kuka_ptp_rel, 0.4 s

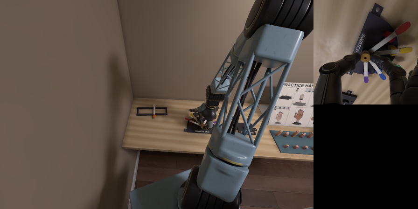R joints 45 33 9 129 -15 20 -22, 454 -297 58, 0 0 -100, 100 -3 0, 22, tips 0 -25 176, 30 124 157, 0 21 178, -30 124 157. Torso joints 479. Camera 15 177 869, 64 -22 -74, -32 -95 0

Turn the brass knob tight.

GRIP(3.8)
SET_thumb({thumb_x 0.0, thumb_y 15.9, thumb_z -7.3})
SET_index({index_x 0.0, index_y -10.2, index_z 7.7})
SET_middle({middle_x 0.0, middle_y -22.6, middle_z -12.4})
SET_ring({ring_x 0.0, ring_y -10.3, ring_z 7.8})
